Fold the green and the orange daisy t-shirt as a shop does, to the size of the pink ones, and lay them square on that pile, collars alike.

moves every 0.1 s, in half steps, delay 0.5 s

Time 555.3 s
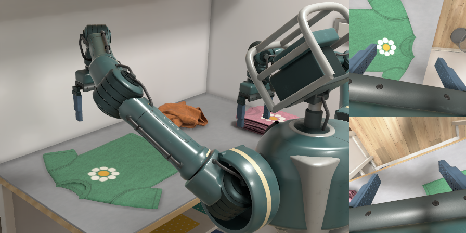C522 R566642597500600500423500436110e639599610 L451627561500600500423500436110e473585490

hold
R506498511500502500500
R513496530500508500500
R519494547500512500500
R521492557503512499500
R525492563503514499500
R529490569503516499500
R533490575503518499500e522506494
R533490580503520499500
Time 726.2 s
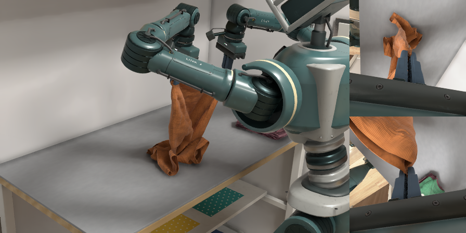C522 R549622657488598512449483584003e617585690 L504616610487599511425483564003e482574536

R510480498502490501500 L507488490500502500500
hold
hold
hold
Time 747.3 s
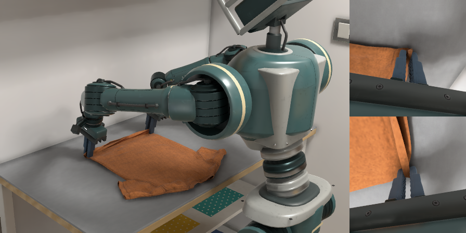C522 R482691685485598514428480566014e560611667 L431692629485598514428479566012e455611552

R478496521503500503500 L479498519503500503500
R477498523503500503500 L475496522503500503500
R477498523503500503500 L476496525505500504500
R479496519505500504500 L478494521505500504500
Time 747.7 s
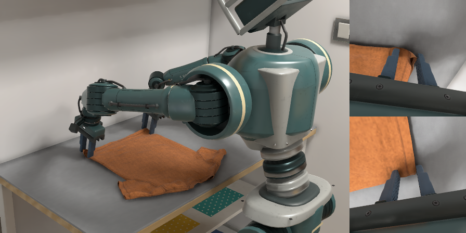C522 R480691686485598515428479566032e558612666 L429691630485598514428479566032e456612554

R483482514507500505500 L483484514504500506500
R491468511507498505503 L488470508506498507503
R513458506504494502500 L493464495507492503500e478468475
R538458499501490498500 L494466478507486499500
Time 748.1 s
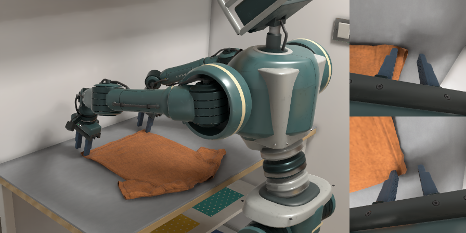C522 R476690691482597516429476566038e555613663 L424691635482597516429476566038e459614558

R556450496498484495500 L495466465508480497500
R566444494498482490500 L496462459508476497500
R569440493500480491500 L497460457508474497500
R568442494500480491500 L496460459508474497500
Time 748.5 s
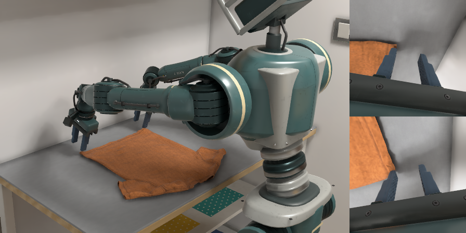C522 R473685693479596520429471564041e553612662 L421686637478596520429471564041e459613560

R563448497498482490500 L496464463508476497500
R550458495497486492500 L497470472505482498500
R529476497500492496500 L498484484503490499500
hold
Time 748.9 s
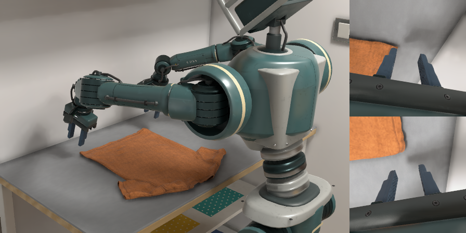C522 R485674692481597517421475555041e565603671 L420678630477595522419468550041e453606550

R500500500
R498500499498500499500
hold
hold
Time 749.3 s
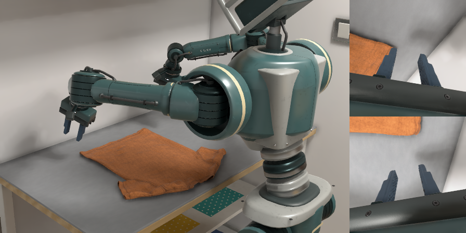C522 R497664691484598514413479545041e578596676 L419671623474594523412467535041e449600540

hold
B499504497
B499511492
B500518487
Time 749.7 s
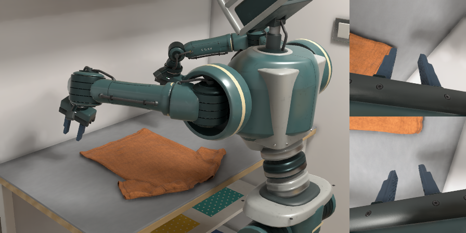C522 R497663691485598514413480545041e579595677 L419671622474594523412468535041e448600539

B501525483
B500529480
R500500500 B500532478
B500532477
B500531478
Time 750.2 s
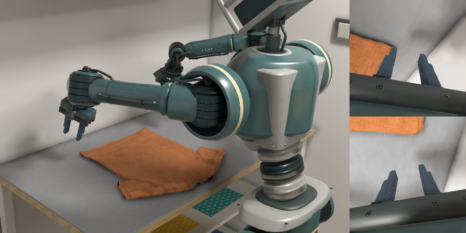C522 R498663690485598514414480546041e579595675 L419671623475594523413468536041e447600539

B500528481
B500523484
B500516488
B500508494
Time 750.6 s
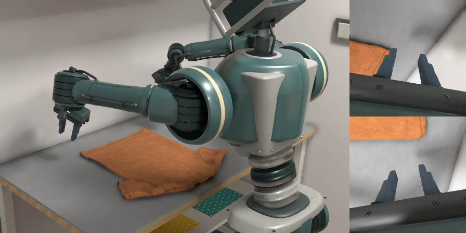C522 R498663685486598515417480552041e578595666 L414671622476594525415468541041e438600537

hold
hold
R497502486500494500500 L502502501499506502500 B500500500
R492504468501488498500 L504504502496512505500
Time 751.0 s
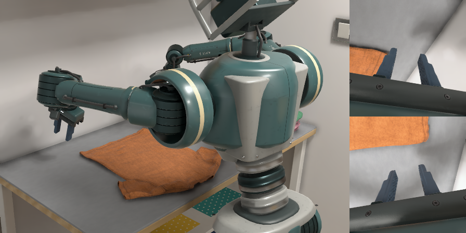C522 R497663680487598516420480556041e576595656 L411671623478594526417468546041e429600536

R490506458502486496500 L506504502495516507500
R489508456500484496500 L508504506495518507500
R489508454499482497500 L508504506495520507500
R487508449499480497500 L509506504495522507500
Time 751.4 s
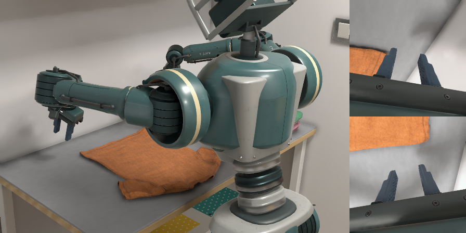C522 R497664680487598516420480556041e576595654 L410671623478594526418468547041e428600536

R485508443500480496500 L509506504495524507500
R484510441500478496503 L509506504494526508500
R485510439500478496500 L508506506493526510500
R487510435500476496500 L510506507493526510500
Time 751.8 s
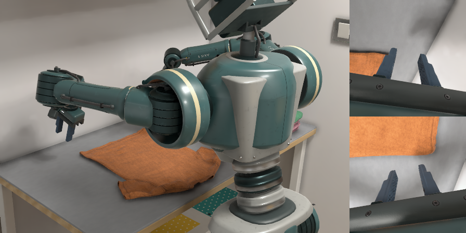C522 R495665671487598515413482547041e575595654 L412672624477594526426466558041e428600537

R486510433500476496500 L510506507494528508500
R483512429501474494500 L511506505494528508500
R483512429501474494500 L511506505493528510500e503492508
R483512427500474496500 L512508507493530512500
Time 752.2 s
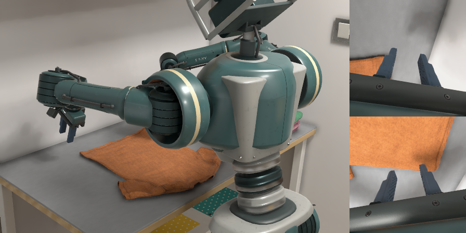C522 R492667659488598513407484532044e572596654 L414673625476594526440465572041e429601538

R483512427500472496500e464496487 L512506507493532512500
R482512427500472496500 L510506507493532510500
R481510424500472496500 L510506507492530509500
R482510425500472496500 L512506507492530509500e506492511
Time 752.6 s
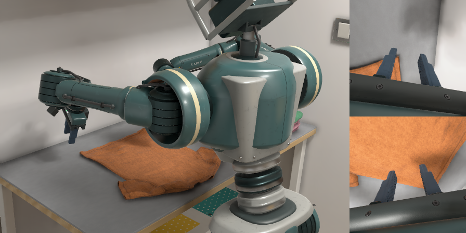C522 R488669644490599511402488514044e566596652 L416674626475593527459465584041e429601540

R482512427501472494500 L513508506493530510500
R482512427501472494500 L510506507493532512500
R482512425500474496500 L512508507493532512500
R483510427500474496500 L512506507493530510500
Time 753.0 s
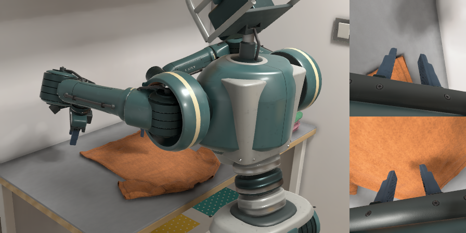C522 R485672630491599510400491496044e558596649 L418676627474592528480467592041e430601541

R484510430500474496500 L513508506493528510500
R484510432500474496500 L510508507493528510500
R483510434502474496500 L510506507493528510500
R483510434502476496500 L508504506494528508497
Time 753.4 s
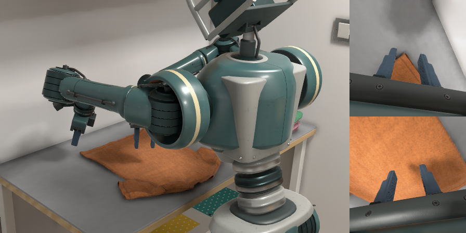C522 R481674612494599508404496473044e547597644 L421677629473592528508473596041e431600543

R486510437500478496500 L510504507494526508500
R486510442500478496500 L511506505494524508500
R487508444499478497500 L511506505494524508500
R488508447499480497500 L509506504494522508500
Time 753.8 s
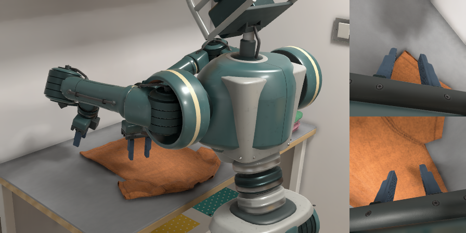C522 R477677597496600507411500455044e537599637 L423679630472591530530479593041e432600545

R488508451501482498500 L507506505495520507500
R489506456502484496500 L507504505495518507500e506494511
R489506460500484496500 L506504502496516505500
R493506466499486497500 L505502504496514505500
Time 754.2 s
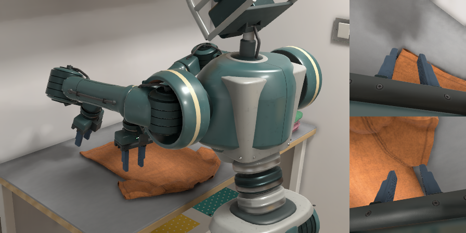C522 R474679584498600507420503440044e529601629 L426680632472591531549486586038e433601546

R496504479 L504502502497510503500
hold
hold
hold
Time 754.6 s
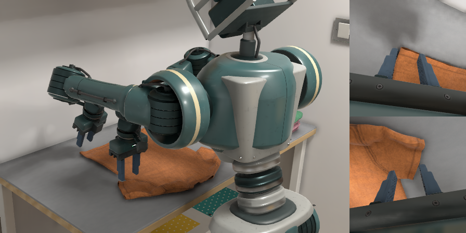C522 R471680574499600508429505430044e523603621 L427681633472591532562492578038e434600547

R500514500 L498512499
R500528500 L498526499
R501540498 L500538500
R501542498 L500540500
R501540498 L497538501
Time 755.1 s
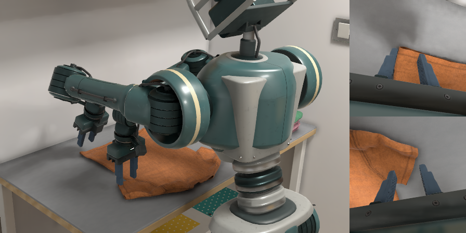C522 R470681570500600507432505427044e520604617 L428681633472591532567494574038e434600548

R501534498 L498532499
R501518498 L500518500
R500506500
hold
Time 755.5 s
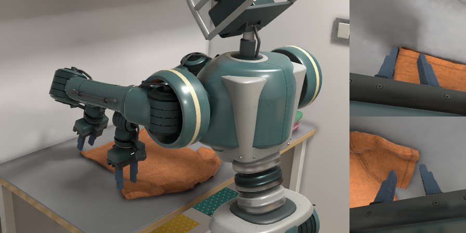C522 R470686570500600507432505427044e520607616 L428686633472591532567494574038e435603549

hold
R501504503500500500493 L503504503500500500492
R504504506500500500490 L506504507500500500485
R506504507500500500490 L508504508
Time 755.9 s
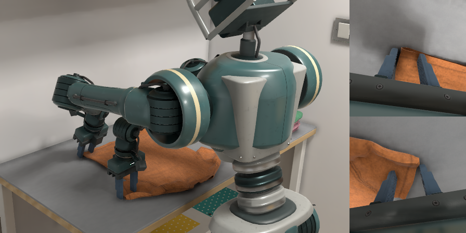C522 R470693569500600507432505427044e520611615 L427692633472591532566494575038e436607550

R506504507500500500490 L505504504501500498490
R506504507 L507504505
R504504506500500500490 L504504506500500500492
R508504508 L508504508500500500492
R506504507500500500492 L506504507
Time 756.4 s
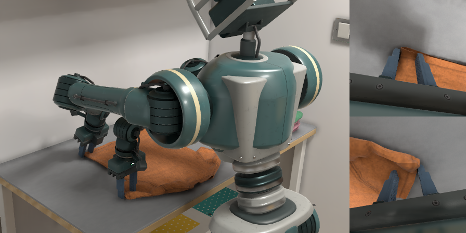C522 R471693570500600507432505426034e520611615 L428692634472590532567495574026e436607550

R508504508500500500493 L505504504498500499495
R508504508
hold
R503504503500500500495
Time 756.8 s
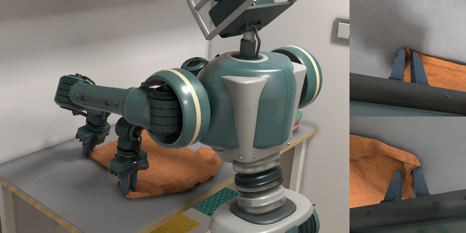C522 R472693571500600508432506426015e521610617 L429692635472590533567493574007e437608551

hold
hold
hold
R503484503497500501500 L502492501499500502500
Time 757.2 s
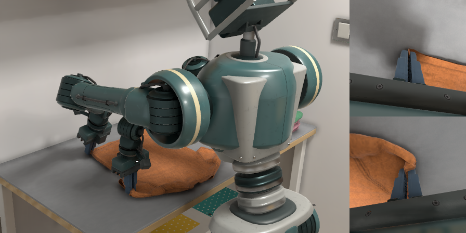C522 R473693573499600507433505426004e522610618 L430692636472590532566494575003e438608552

R507464505495500502500 L504480502496500505500
R508456506493500506500 L503474503494500508500
R509458508493500506500 L503476503494500508500
R513460514493500506500 L504480506494500508500e514480519
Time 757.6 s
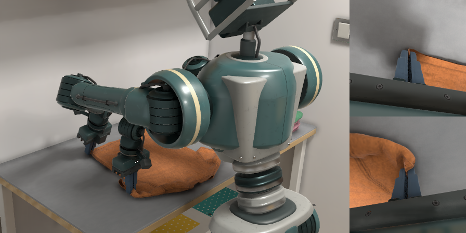C522 R473693573499600507432505426003e522610619 L430692636472590532566494575003e438608552

R520460520492500508500 L507480509494500508500
R526462526492500508500 L510480511493500510500
R530466532491500507500 L512482512493500510500
R534468537490500509500 L515484515493500510500
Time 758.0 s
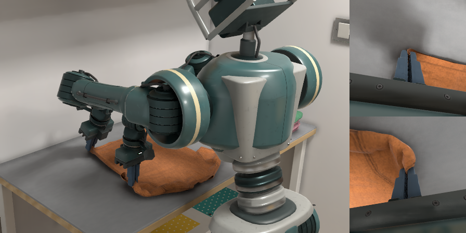C522 R475686574496600504432500426003e524607623 L431688636468590529567499575003e438606553

R541474542490500509500 L516488518493500512500
R544480545491500507500 L518490519493500512500
R545488548491500507500 L518492519493500512500
R547496548490500509500 L520498520493500512500
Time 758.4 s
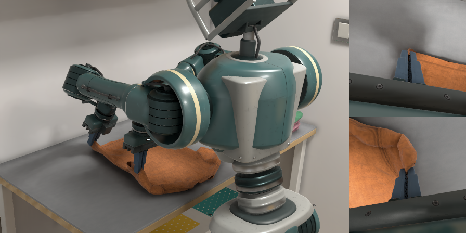C522 R479677579491600498432493427003e531601631 L432684638462589526567507574003e442602557

R548504549490500509500 L519502521493502512500
R545512548491500507500 L517504521493502510500
R542518544492500508500 L516506518493500510500
R538524538492500508500 L515510515493500510500
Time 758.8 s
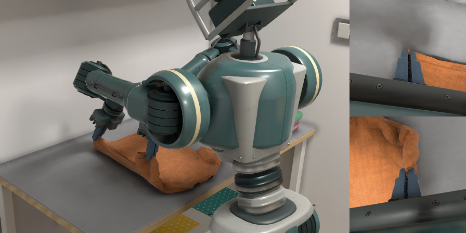C522 R488672588485598491433483428003e545599643 L436681642455587521566516574003e448601563

R533528534492500509500 L513512514493502510500
R527532529492500508500 L510512513493502510500
R523534523491500507500 L509514510493500510500
R517534516492500508500 L508514508493500510500
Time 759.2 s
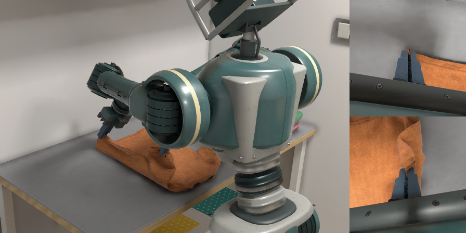C522 R498673598479596484435474429003e564600652 L440682646448584517564525572003e456604569

R512534512493500506500 L505514504494502508500
R508530508493500506500 L504514502495502507500e521528502
R503526503 L502512501498500506500e518526503
R502516501497500503500 L500508500498500504500e511516500
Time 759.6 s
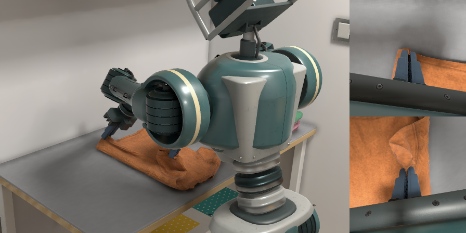C522 R504678604473594479436466431003e579605655 L442684649443581513563533571003e464609574

hold
hold
hold
R500502500506500496500 L502502501503500497500
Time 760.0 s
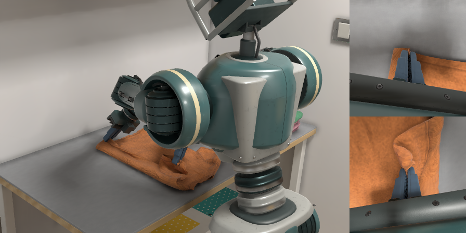C522 R507686607469591473438459433003e587610655 L444687650438578510561540568003e471614576

R502502501513500490513 L502502501508500492513
R505502504518500484500 L502504505514500487500
R508502508519500482520e455482498 L505506509519500482518
R508504512521500481500e452476499 L509506508522500479500
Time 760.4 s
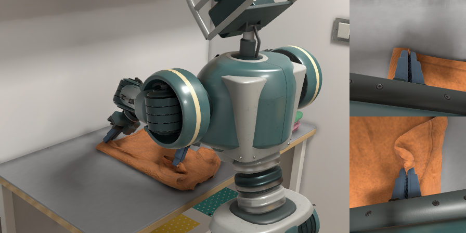C522 R508687607468590472439458433003e587611654 L443688650437577510560541568003e473616576

R510502513524500480515e448480495 L509502508522500479511
R512500514523500477500 L509500510522500479500
R513500514521500481500 L512500514521500481500
R519502517518500484500 L515502515519500482500
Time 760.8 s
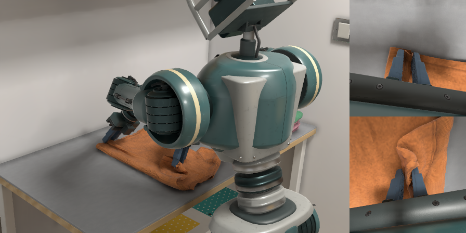C522 R508688608476595481436470430020e583610654 L444689651442580516563531571020e468615574

R520500520514500487500 L520500520516500483500
R522498525508500491500 L521500522511500490500
R522496525504500495500 L521498522506500496503
R522490525503500499503 L521488522
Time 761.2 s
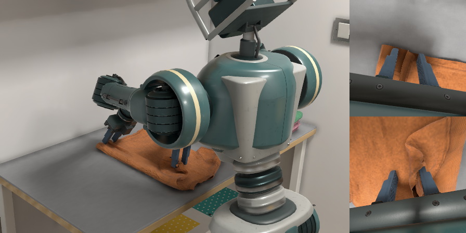C522 R511688611491600498433492427039e572605654 L446689653455584530566509574036e459613570

R521478522 L516476518
R517464516500500504500 L512464512
R513452510499500508500 L508458506497500503500e507468509
R511446509499500508500 L507454503494500504500e507470509
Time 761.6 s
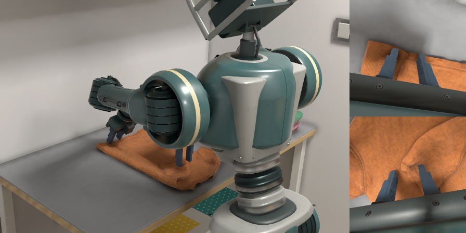C522 R515688615499600507432504426039e569603653 L450689657463585538566495575036e456614568

R511448509500500509500 L507456505494500504500e509472508
R508470506 L504474502497500503500e505482504
Le500496500
R500500500
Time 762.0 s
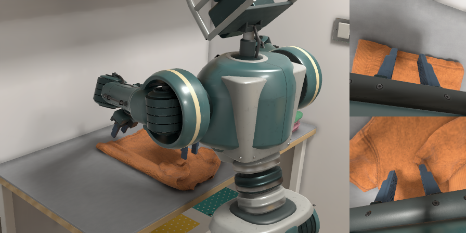C522 R519682619497600507432503426042e576599654 L453683661463585539566495575039e459612570

hold
hold
B500497501
B501491502
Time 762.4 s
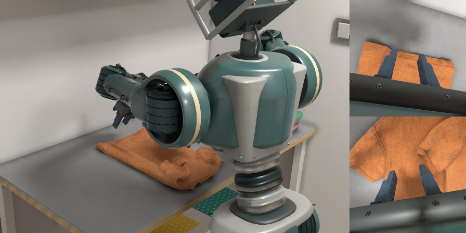C522 R521674621492599507432500426042e585594655 L455676661461585536566499575039e461606572

B502484504
B503478506
B504473507
B505469508
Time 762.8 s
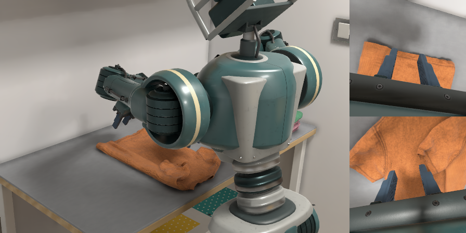C522 R521673621492599507432500426042e585594655 L455676661461585536566499575039e460607572

B505466509
B504465510
B504466509
B504468509
